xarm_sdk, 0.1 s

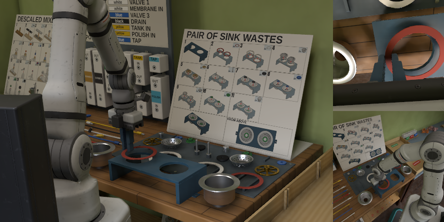R 430 -12 93, 1 0 -100, -42 -91 0, 12. Camera -828 -525 618, 92 27 -29, 27 -96 -5
arm.set_servo_cartesian([430.3, -12.3, 92.5, -179.8, -0.3, -25.0])
arm.set_gripper_position(93)

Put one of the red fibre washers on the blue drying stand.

arm.set_servo_cartesian([429.8, -11.5, 79.5, -179.8, -0.4, -25.0])
arm.set_gripper_position(63)
